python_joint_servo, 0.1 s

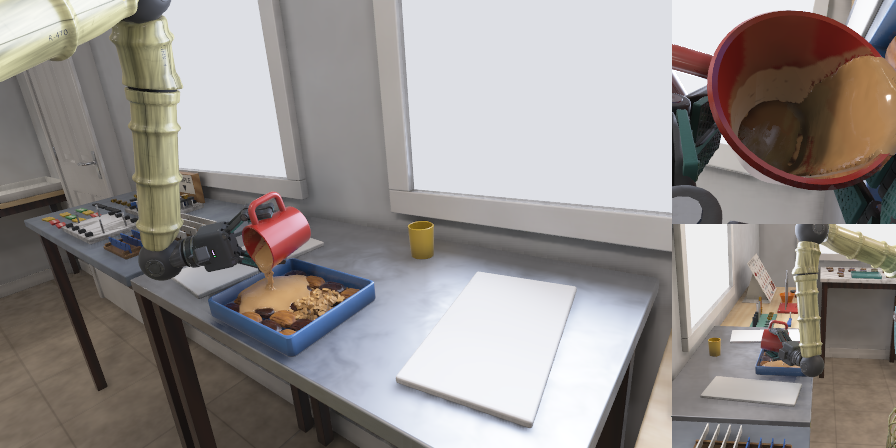R joints 117 -20 25 115 -105 -109 92, 654 -69 125, 68 -72 10, 15 0 -99, 87. Torso joints 712. Base. Camera 193 -710 391, 67 68 -32, 68 -73 -12
arm.servo_j([2.040, -0.357, 0.445, 2.006, -1.834, -1.905, 1.602])
arm.gripper.move(0.087)
torso.move(0.712)
base.move(0.000, 0.000, 0.000)

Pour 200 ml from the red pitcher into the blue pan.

arm.servo_j([2.040, -0.358, 0.444, 2.006, -1.834, -1.906, 1.602])
arm.gripper.move(0.077)
